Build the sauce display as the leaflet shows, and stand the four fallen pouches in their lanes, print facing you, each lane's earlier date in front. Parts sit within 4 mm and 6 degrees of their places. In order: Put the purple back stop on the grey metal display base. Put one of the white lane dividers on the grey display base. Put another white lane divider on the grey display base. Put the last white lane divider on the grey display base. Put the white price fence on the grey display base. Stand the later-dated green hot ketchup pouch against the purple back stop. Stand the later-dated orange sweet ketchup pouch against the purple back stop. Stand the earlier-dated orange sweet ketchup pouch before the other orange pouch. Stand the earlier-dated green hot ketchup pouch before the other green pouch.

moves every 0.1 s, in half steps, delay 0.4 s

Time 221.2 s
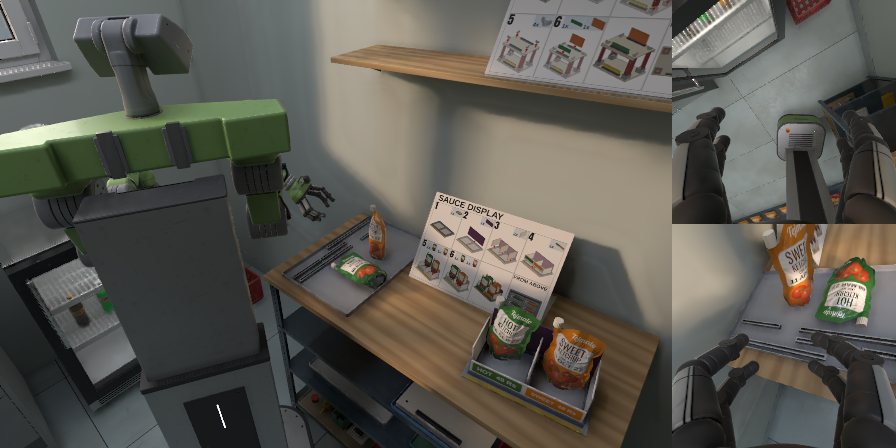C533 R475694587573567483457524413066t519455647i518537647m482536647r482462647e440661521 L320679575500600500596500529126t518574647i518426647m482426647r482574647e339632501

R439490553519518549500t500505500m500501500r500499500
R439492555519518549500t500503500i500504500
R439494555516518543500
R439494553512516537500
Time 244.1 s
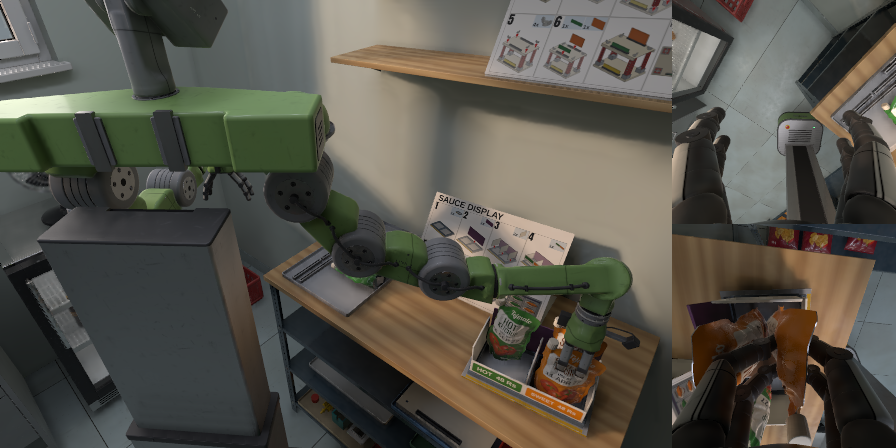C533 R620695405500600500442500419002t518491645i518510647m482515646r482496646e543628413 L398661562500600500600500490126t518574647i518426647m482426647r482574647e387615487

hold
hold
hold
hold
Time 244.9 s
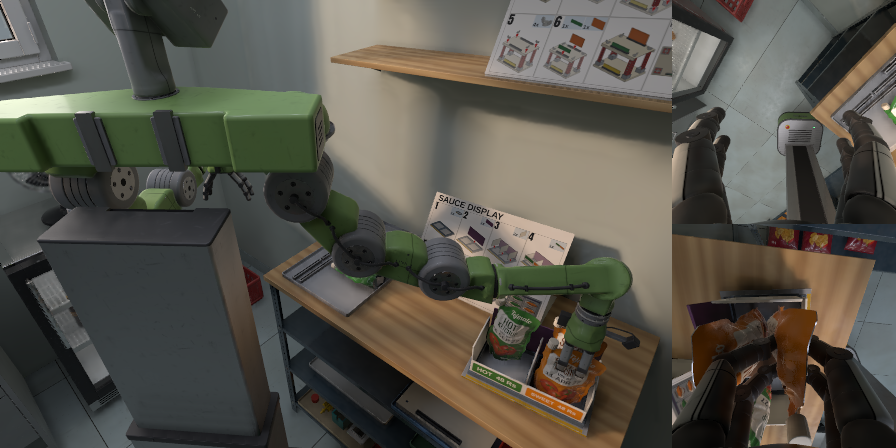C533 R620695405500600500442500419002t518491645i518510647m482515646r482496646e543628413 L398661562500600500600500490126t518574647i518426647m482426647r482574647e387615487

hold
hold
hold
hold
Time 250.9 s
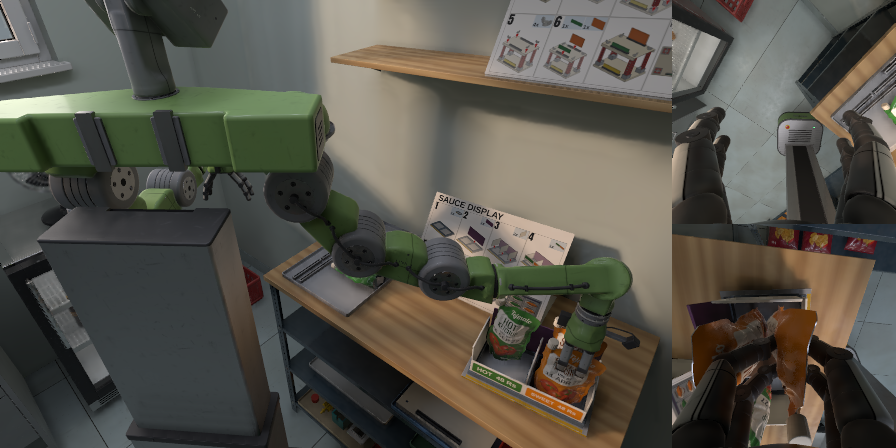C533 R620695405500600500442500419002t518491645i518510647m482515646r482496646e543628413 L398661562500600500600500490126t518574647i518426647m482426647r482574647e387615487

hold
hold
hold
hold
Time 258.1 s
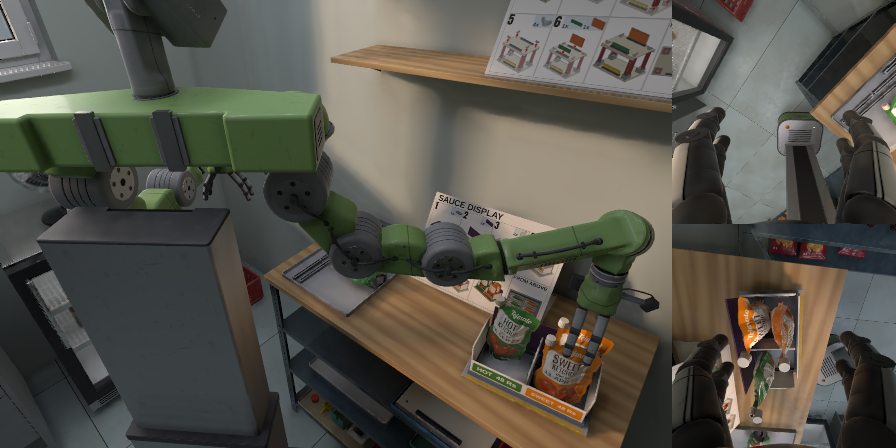C533 R620669406500600500442500419126t518429647i518571647m482571646r482429647e544619413 L398661562500600500600500490126t518574647i518426647m482426647r482574647e387615487

B526529483
B534538479
B538543477
B540545476
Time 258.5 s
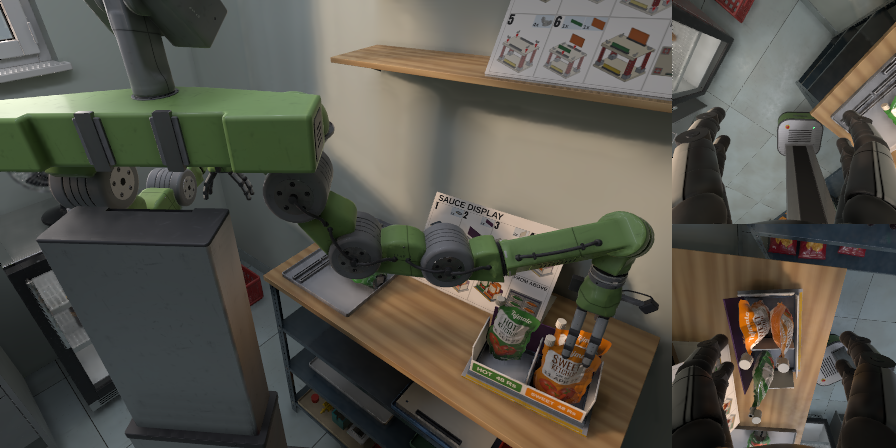C533 R619670405500600501441500419126t518429647i518571647m482571646r482429647e543619414 L398661563500600500599501489126t518574647i518426647m482426647r482574647e386615488

B538542476
B533537479
B525528484
B515517490
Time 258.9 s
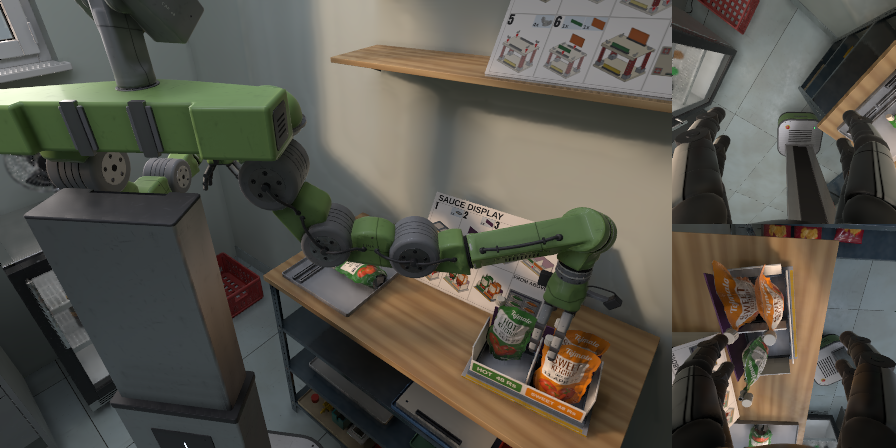C533 R603669410500600500436500423126t518429647i518571647m482571646r482429647e530620422 L392662581500600500599500483126t518574647i518426647m482426647r482574647e377615505

R505502490500500500500
hold
hold
hold
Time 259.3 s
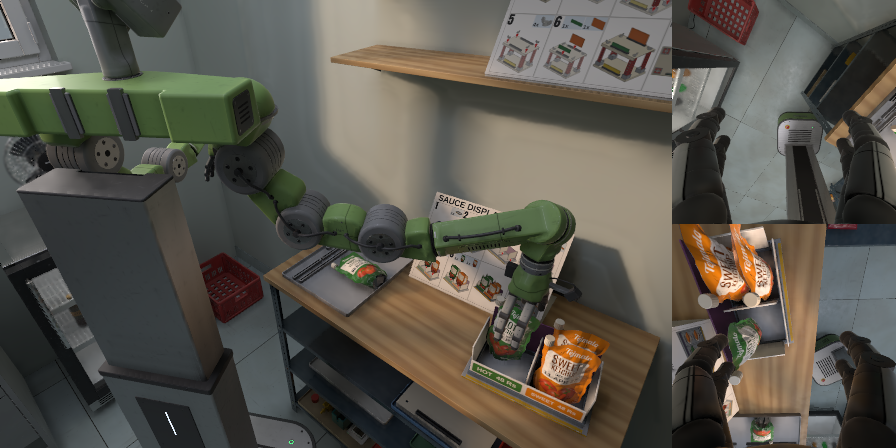C533 R590669415500600500432500427126t518429647i518571647m482571646r482429647e517619430 L389662598500600499597500478126t518574647i518426647m482426647r482574647e370615523

hold
hold
hold
hold
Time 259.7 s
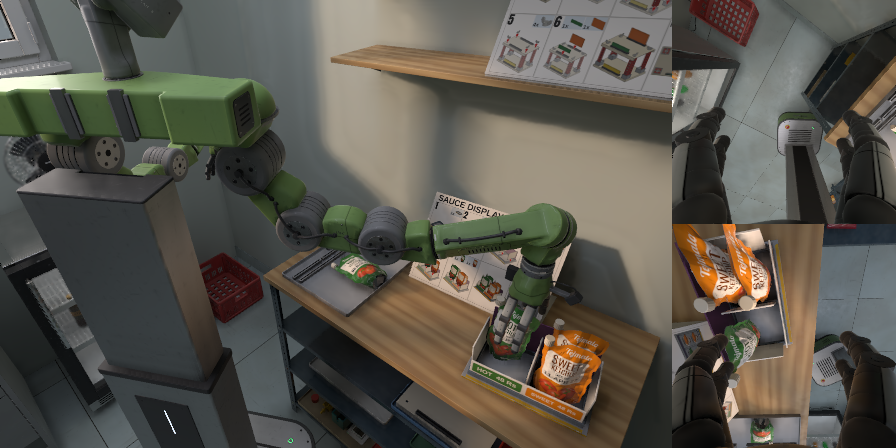C533 R590670413500600500432500427126t518429647i518571647m482571646r482429647e516619431 L391661597500600500597500477126t518574647i518426647m482426647r482574647e369615525

hold
hold
R485506517498502492500
R466510542497508484500
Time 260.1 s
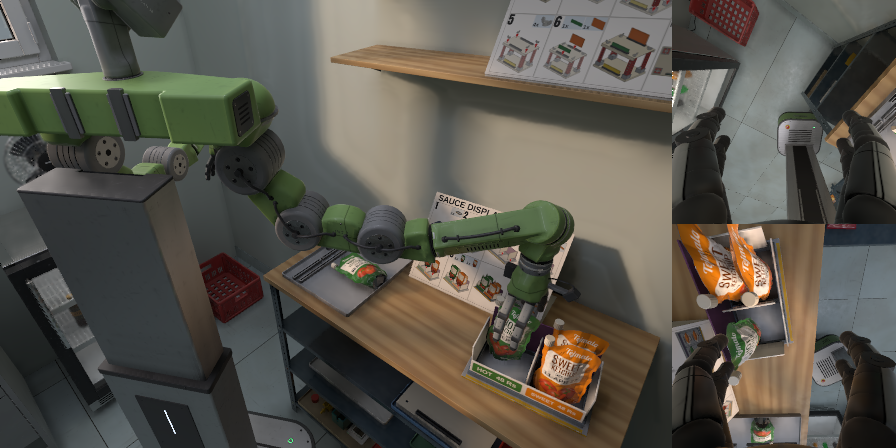C533 R590669415500600499432500427126t518429647i518571647m482571646r482429647e516620432 L390662598500600500597500477126t518574647i518426647m482426647r482574647e369615525

R446516567499522482500
R440516579503536484500
R440520577505548490500
R448520567508556494500
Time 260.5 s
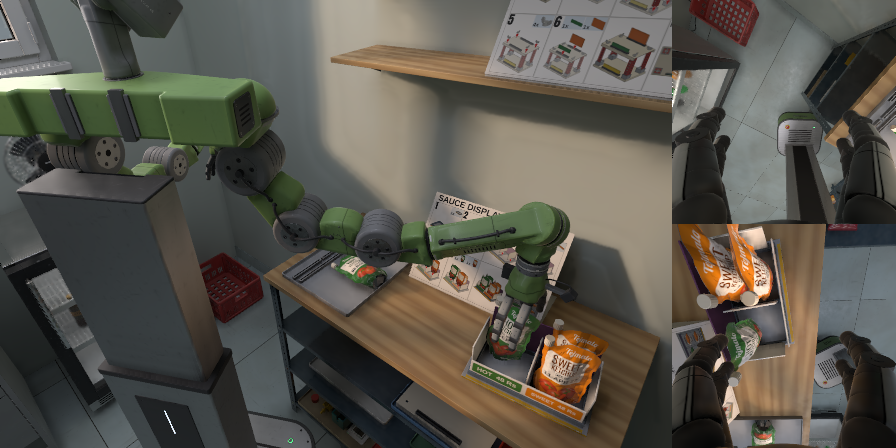C533 R589671417504600499431502428126t518429647i518571647m482571646r482429647e514622433 L391661597500600500597500477126t518574647i518426647m482426647r482574647e369615525

R455520562510558499500
R457518560510556501500
R455518560510556501500
R453516562510558499500
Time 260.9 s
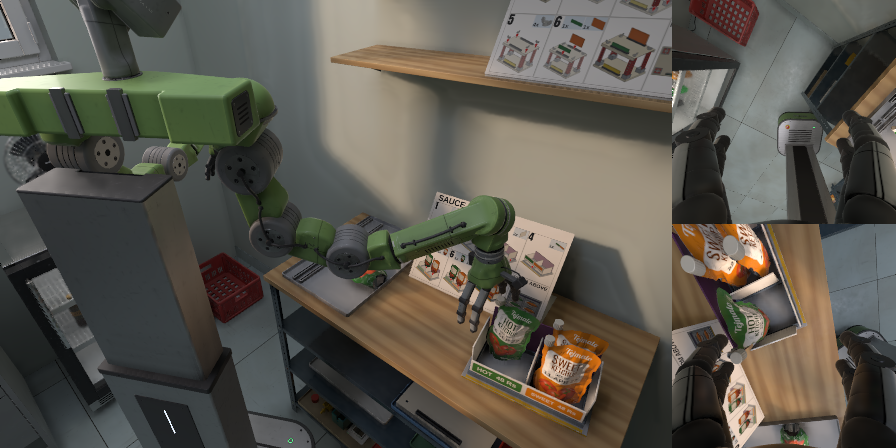C533 R577674432514599497414511450126t518429647i518571647m482571646r482429647e498637441 L390662598500600500597500477126t518574647i518426647m482426647r482574647e369615525

R451516564510558501500
R453516564510556501500
R455516560510556503500
R455518560510556503500
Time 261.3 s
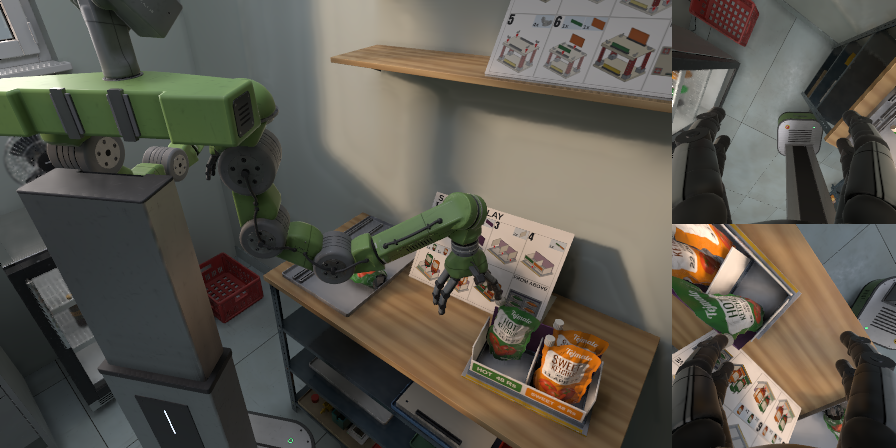C533 R568678445514599498402514490126t518429647i518571647m482571646r482429647e489644446 L390661597500600500597500477126t518574647i518426647m482426647r482574647e369615525

R457516560510556503500
R455516560508556504500
R455516560508556504500
R455518562508558504500
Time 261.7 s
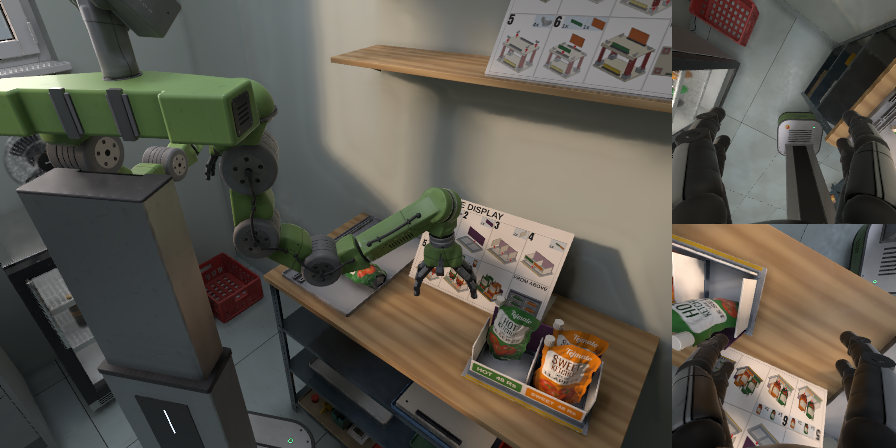C533 R559682458513599499406513532126t518429647i518571647m482571646r482429647e481650450 L390661598500600500597500477126t518574647i518426647m482426647r482574647e369615525

R455516562508558504500
R455516562506556504500
R455516560504556504500
R455516560504558504500e483500511 Le500502502
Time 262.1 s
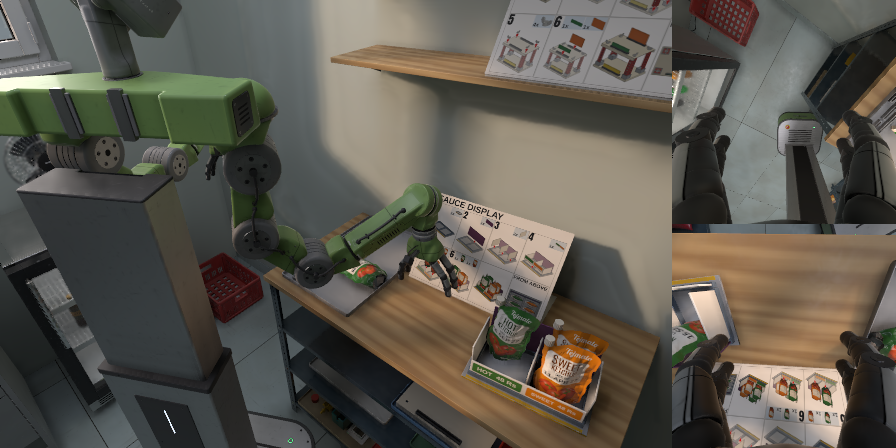C533 R549686472511599499427509567126t518429647i518571647m482571646r482429647e475653453 L390661598500600500597500477126t518574647i518426647m482426647r482574647e369615525

R455516560504558504500e487500511
R455516562504556502500e489504513
R455518562504558502500e493506516
R455514562502558502500e493502516
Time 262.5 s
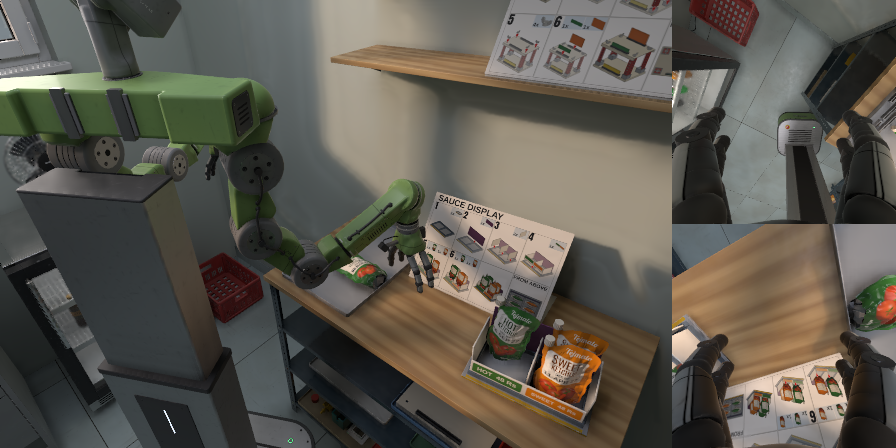C533 R540689485508600498461505592126t518429647i518571647m482571646r482429647e471657456 L390661598500600500597500477126t518574647i518426647m482426647r482574647e369615525

R455516562502558502500
R455516562502556500500
R455516560502556498500
R455516560502558498500
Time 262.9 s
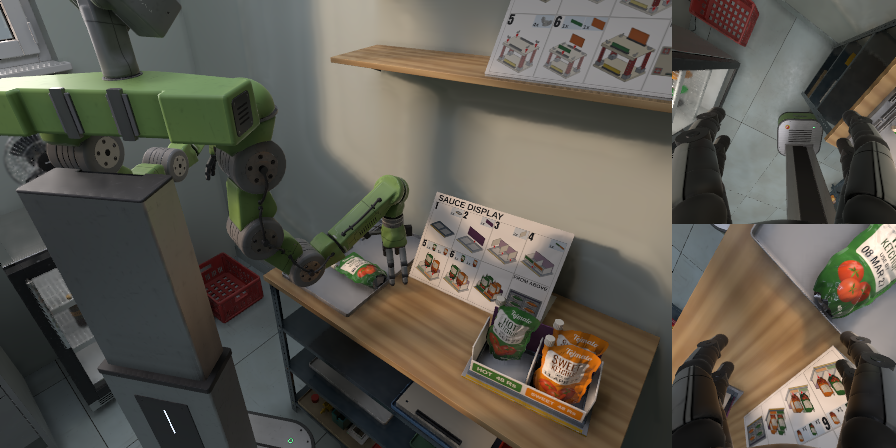C533 R531693498505600497502503600126t518429647i518571647m482571646r482429647e468657459 L390661598500600500597500477126t518574647i518426647m482426647r482574647e369616525

R453516564504558498500
R448518569504556496500
R444524575502546496500
R444528575502534498500
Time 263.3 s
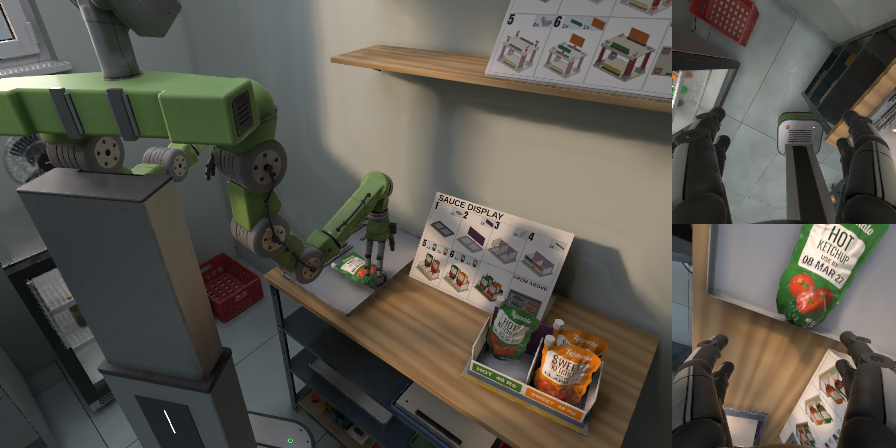C533 R521697511504600495542503591126t518429647i518571647m482571646r482429647e467659462 L390661598500600500597500477126t518574647i518426647m482426647r482574647e369616525

R455530560502518500500
R470528536504508500500
R487518515
R496506502502500500500
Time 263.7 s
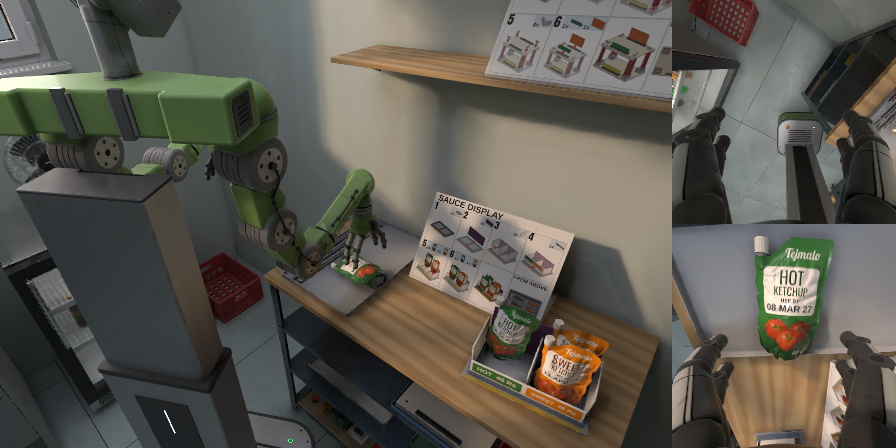C533 R511702526505600494572501569126t518429647i518571647m482571646r482429647e465660468 L390661598500600500597500477126t518574647i518426647m482426647r482574647e370616525

hold
hold
hold
hold
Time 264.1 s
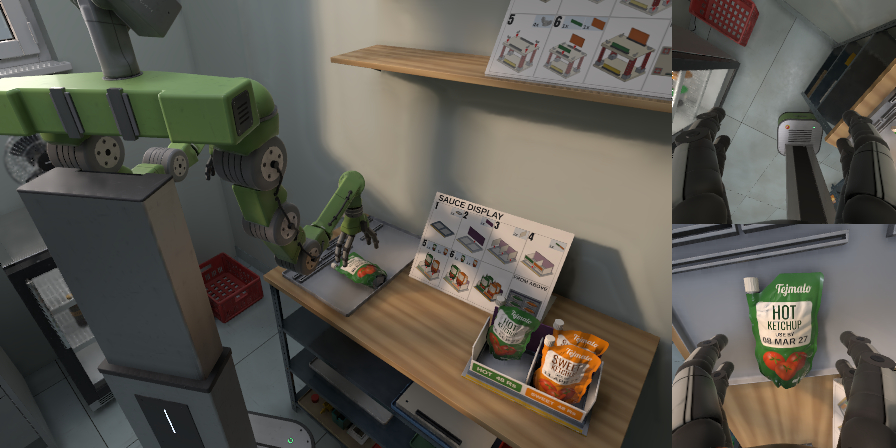C533 R505707534504600495576500565126t518429647i518571647m482571646r482429647e464660472 L390661598500600500597500477126t518574647i518426647m482426647r482574647e369616525

hold
hold
R500498498
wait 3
R502516500
R504536498500498500500
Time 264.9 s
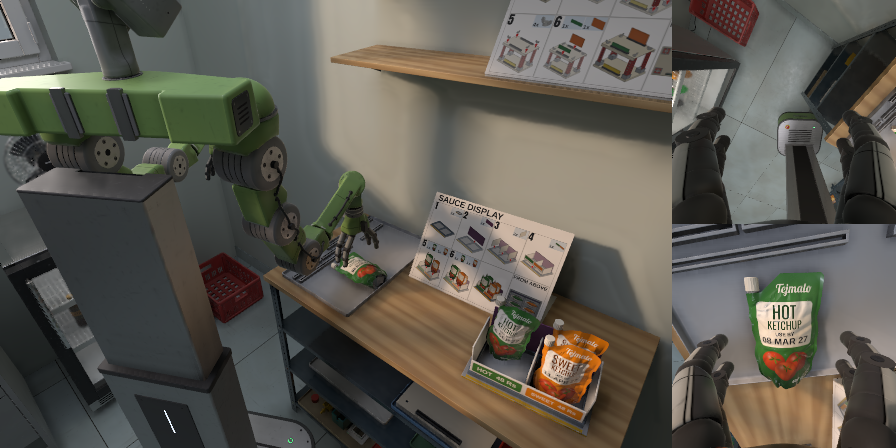C533 R506707534504600495576500565126t518429647i518571647m482571646r482429647e464660472 L390661598500600500597500477126t518574647i518426647m482426647r482574647e369616525

R504550498
R500556498500496500500
R498552498
R498542498
R500534498502500498500
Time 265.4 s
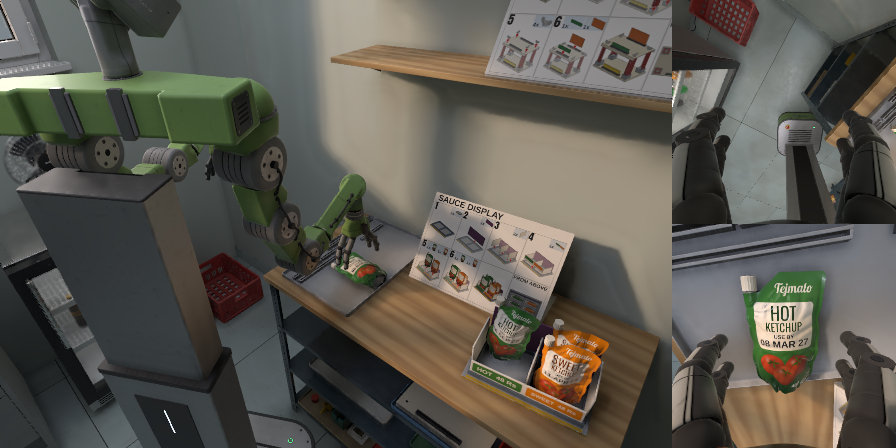C533 R506711534504600495576500565126t518429647i518571647m482571646r482429647e465660471 L390661598500600500597500477126t518574647i518426647m482426647r482574647e369616525

R500526498
R498516498
hold
hold
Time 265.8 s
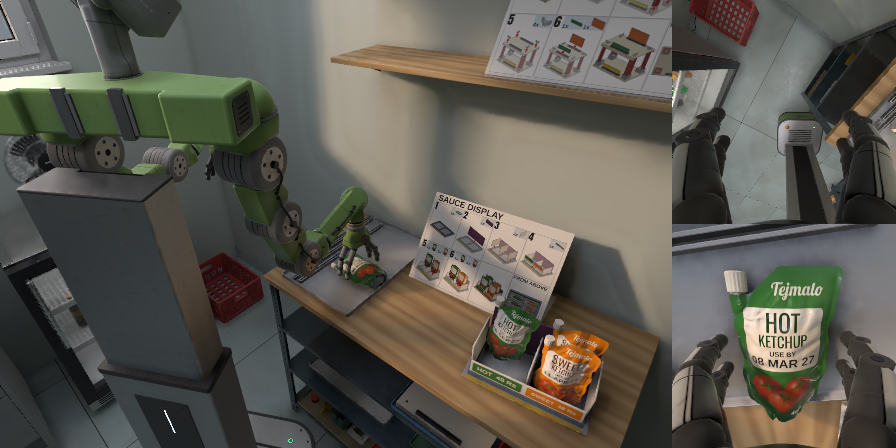C533 R506722534504600494575501567126t518429647i518571647m482571646r482429647e464661471 L390661598500600500597500477126t518574647i518426647m482426647r482574647e369616525

R498498498t500503500i500497500m500497500r500502500
Rt500508500i500492500m500491500r500508500
Rt500512500i500488500m500488500r500511500
Rt500511500i500488500m500488500r500511499
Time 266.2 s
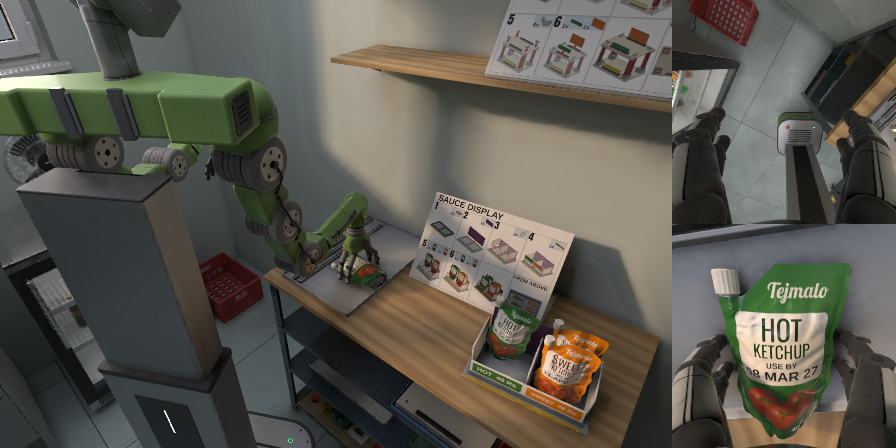C533 R507726534505600495575500567126t518429647i518571647m482571646r482429647e464661471 L390661598500600500597500477126t518574647i518426647m482426647r482574647e369616525

R500496496t500509500i500488500m500488500r500511499
R500494498t500507500i500487500m500487500r500512500
R500492498t500507500i500487500m500487500r500513500
R498490500t500507500i500486500m500487500r500514500
R498490498t500508500i500486500m500487500r500513500
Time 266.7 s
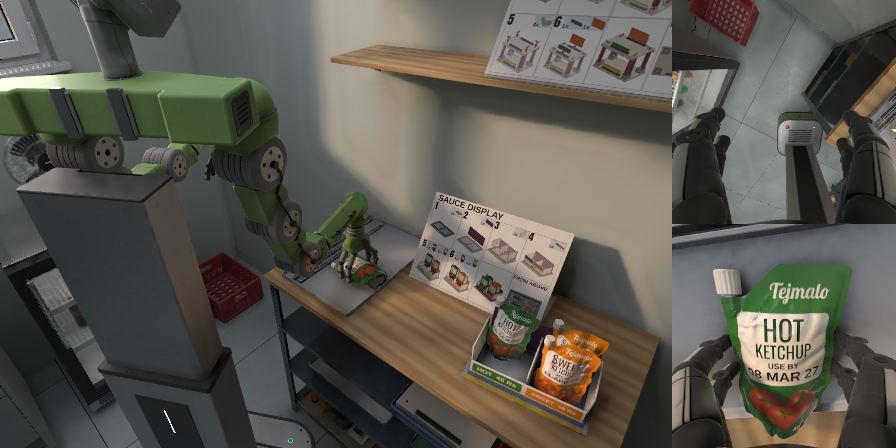C533 R506725534505600495575500567109t518437646i518562646m482560646r482439647e464661471 L390661598500600500597500477126t518574647i518426647m482426647r482574647e369616525

R498490498t500508500i500487500m500487500r500513500
R498490498t500509500i500499500m500499500r500500501
Rt500510500
Rt500503501i500490500m500491500r500510500
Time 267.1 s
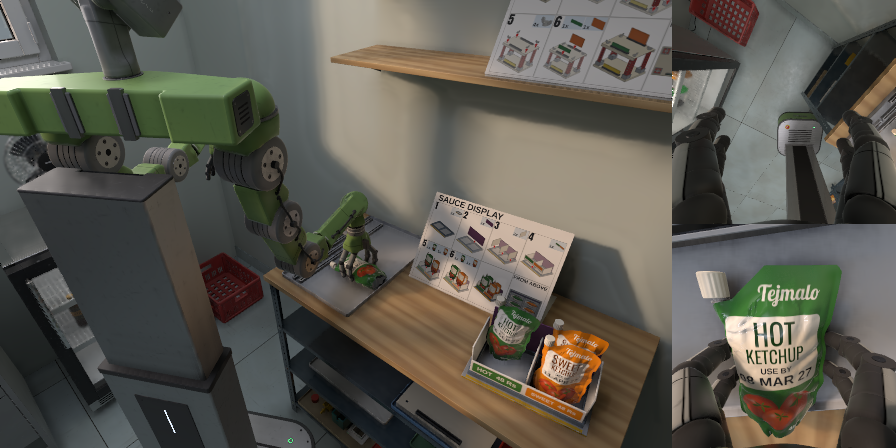C533 R507725534505600495574500567090t518445646i518551646m482550646r482449646e464661470 L390661598500600500597500477126t518574647i518426647m482426647r482574647e369616525

R498492500t500507501i500479500m500480499r500520499
Rt500512500i500472498m500472497r500527497
Rt501515499i500475497m500475497r500525497
Rt501514498i500478496m500479496r500523496
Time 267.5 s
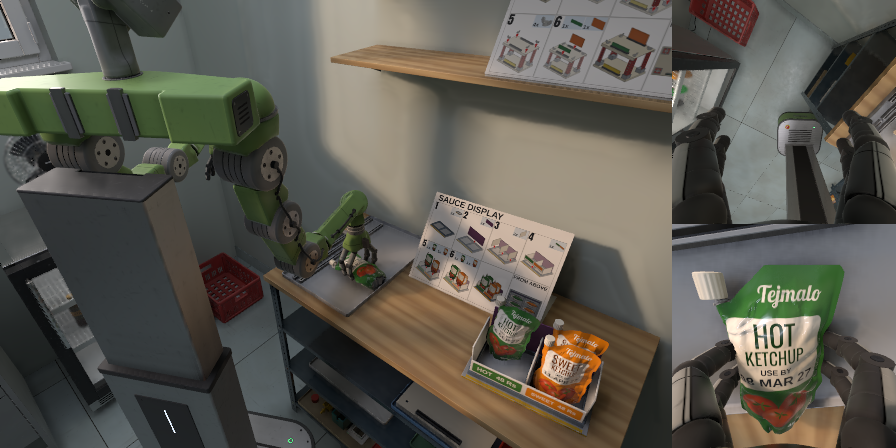C533 R506724534505600495575500567083t518452646i518551646m482549646r482449647e464661470 L390661598500600500597500477126t518574647i518426647m482426647r482574647e369616525

Rt500515498i500478496m500479496r500523496
Rt500515498i500479496m500479495r500522496
Rt500515498i500479495m500479495r500522495
Rt500514498i500480495m500479495r500522495
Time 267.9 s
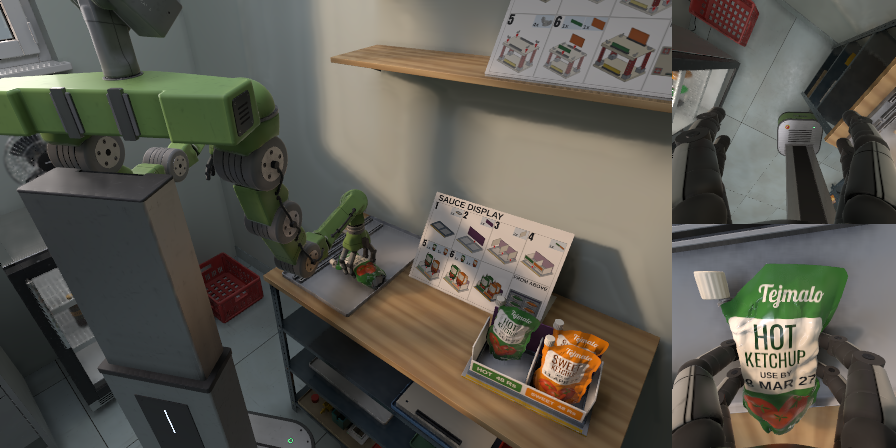C533 R506723534505600495575500567064t518457647i518537646m482535646r482461646e464661470 L390661598500600500597500477126t518574647i518426647m482426647r482574647e369616525

Rt500512498i500481495m500479495r500521495
Ri500485496m500483496r500518496
Rt501506499i500490498m500488497r500513497
Rt501503500i500494499m500491498r500510499
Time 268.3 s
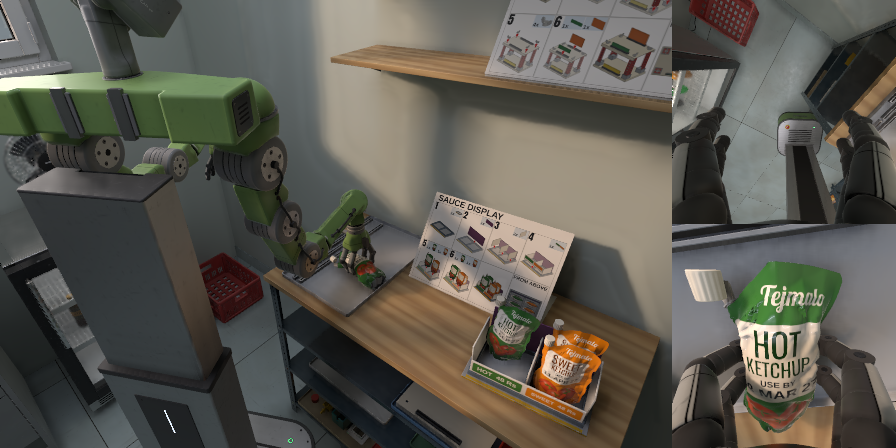C533 R506723534505600495575500567042t518468646i518526645m482526645r482470646e464661470 L390661598500600500597500477126t518574647i518426647m482426647r482574647e369616525

Rt500501500i500495500m500493499r500508499
Rt500501500i500496499m500494499r500507499
Rt500501500i500496499m500495499r500507499
Rt500501500i500495499r500506499
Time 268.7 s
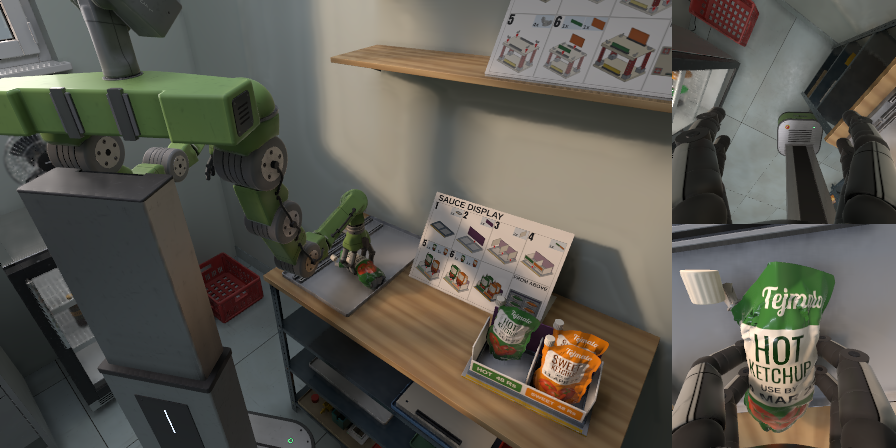C533 R506723534505600495574500567032t518473645i518521645m482522646r482474645e464661470 L390661598500600500597500477126t518574647i518426647m482426647r482574647e369616525

Ri500495499m500494499
Rm500494499r500507499
Rt501503500i500495499m500494499r500507499
R500484498r500507499
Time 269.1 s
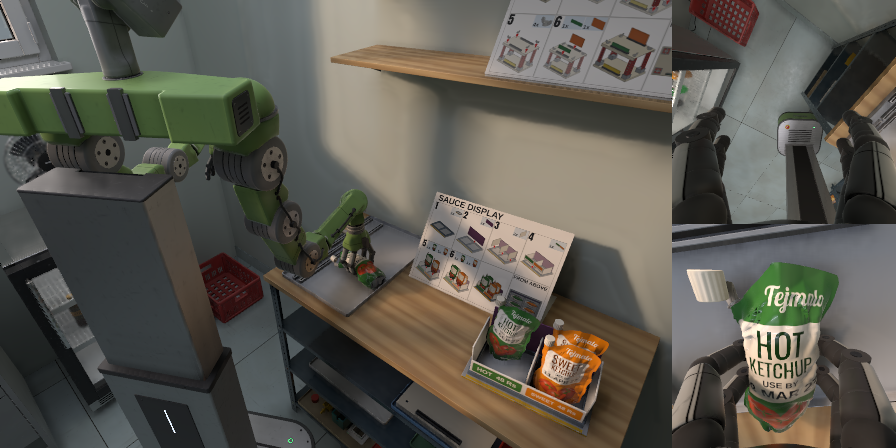C533 R506723534505600495575500567041t518470646i518526647m482526647r482471647e464661470 L390661598500600500597500477126t518574647i518426647m482426647r482574647e369616525

R500470498t501503500r500507499
R500454500
R502442502
R506444506496488496500
R507456510490476493500
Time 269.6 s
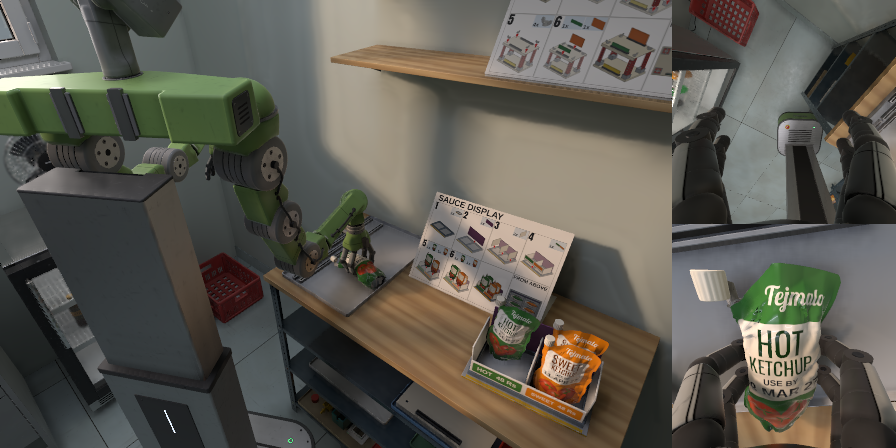C533 R506723534505600495574500567046t518467647i518529647m482528648r482469648e464661470 L390661598500600500597500477126t518574647i518426647m482426647r482574647e369616525

R505470510487466489500
R504480508487460487500
R502484506487456487500
R500486504487456487500
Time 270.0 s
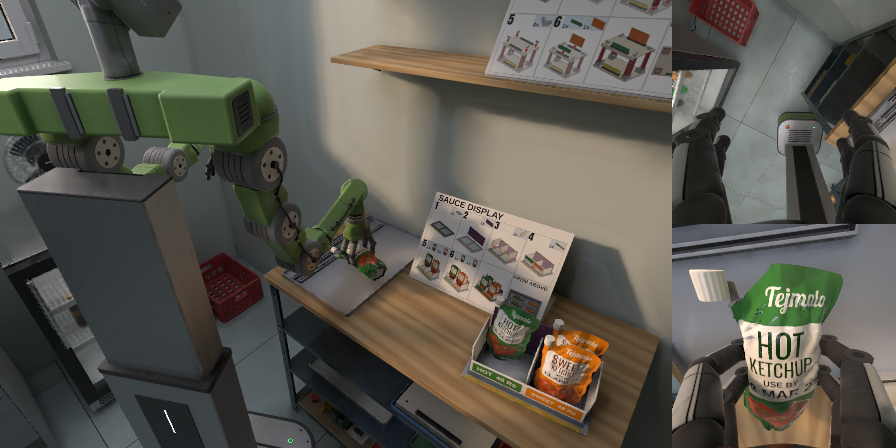C533 R507713535506600495572499569046t518467647i518529647m482528648r482468648e465660472 L390661598500600500597500477126t518574647i518426647m482426647r482574647e369616525

R500488504485458487500
R500488504483458487500
R502488504481458487500
R502490504481458489500
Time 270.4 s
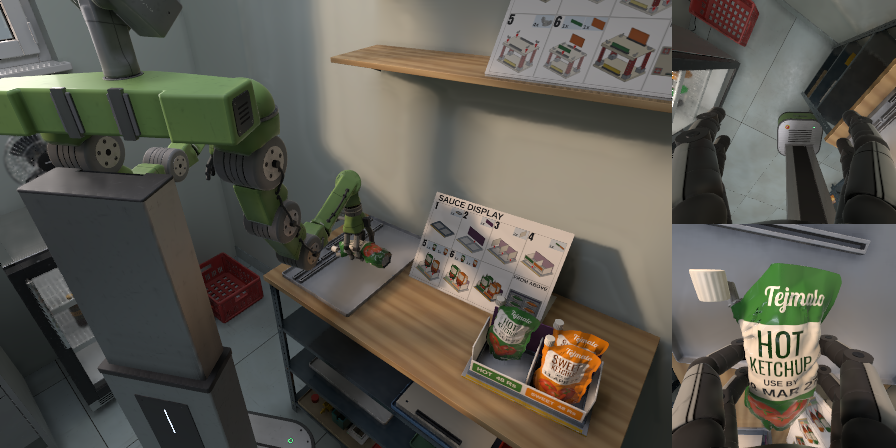C533 R509708537516598489551501586046t518467647i518529647m482528648r482468648e464659475 L390661598500600500597500477126t518574647i518426647m482426647r482574647e369616525

R502490506481460489500
R502488506481460489500
R502488504481460489500
R502490502479460489500
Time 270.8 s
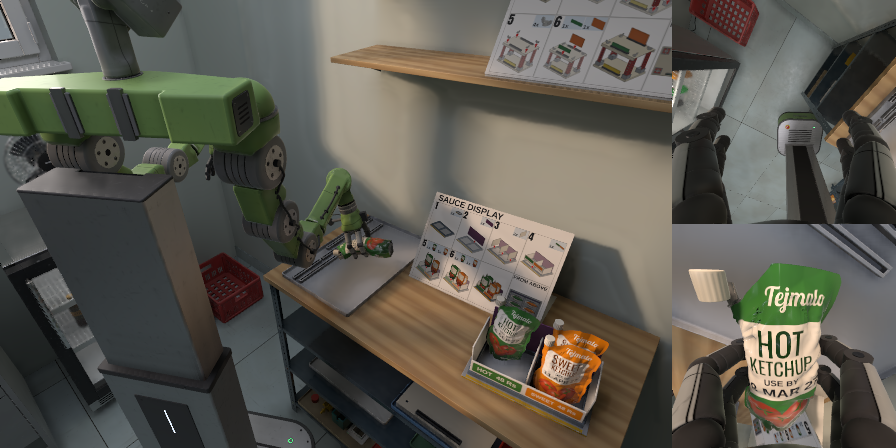C533 R510707538529594484522509597046t518467647i518529647m482528648r482468648e462658477 L390661598500600500597500477126t518574647i518426647m482426647r482574647e369616525

R502490504477460489500
R502490504476460491500
R502490504476462491500
R502490504477462489500
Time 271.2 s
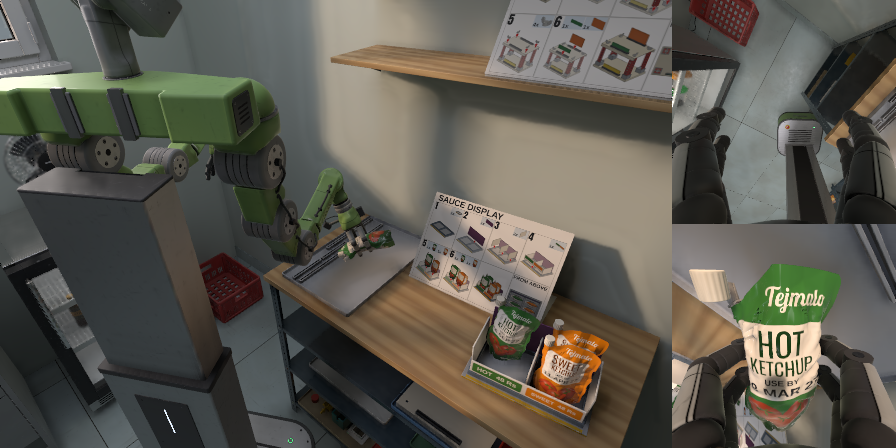C533 R511705539541589481494523597046t519467647i518529647m482529648r482468648e461658478 L390661598500600500597500477126t518574647i518426647m482426647r482574647e369616525

R502490504476462491500m500493499
R502490504472462491500
R502490504472464491500
R502490506472464491500
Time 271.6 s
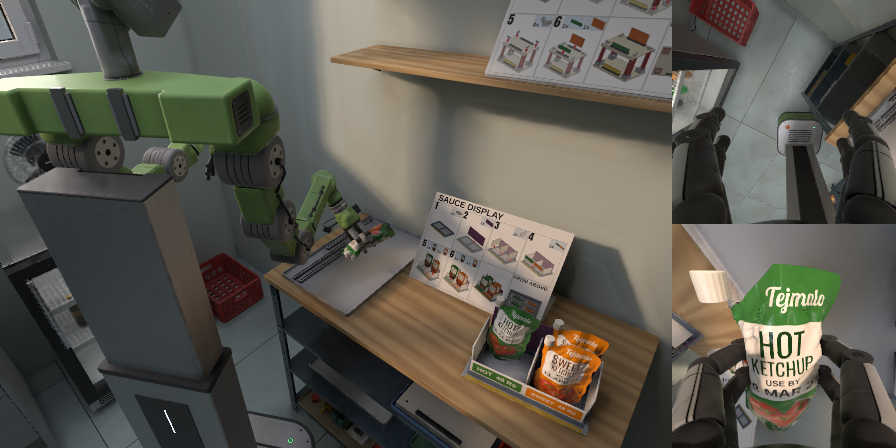C533 R512704540552583480469540586046t519467647i518529648m482529648r482469648e459658478 L390661598500600500597500477126t518574647i518426647m482426647r482574647e369616525

R504492504472464491500t500503499m500493498
R504492504472464491500
R502490504470466490500i500493499
R502490504468468490500i500492498m500491498
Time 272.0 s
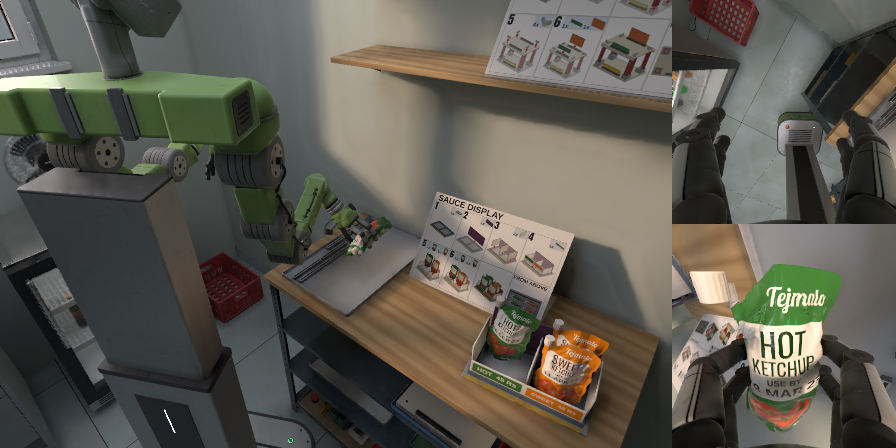C533 R513702542563575481451558565047t519467647i518530648m482529648r482469648e457658478 L390661598500600500597500477126t518574647i518426647m482426647r482574647e369616525

R504492504469468488500t500505500i500490498m500489498r500509498
R504492504469468488500i500489498r500510498
R504492504468468490500
R502492504468468490500t500503499i500491498m500490498r500508498
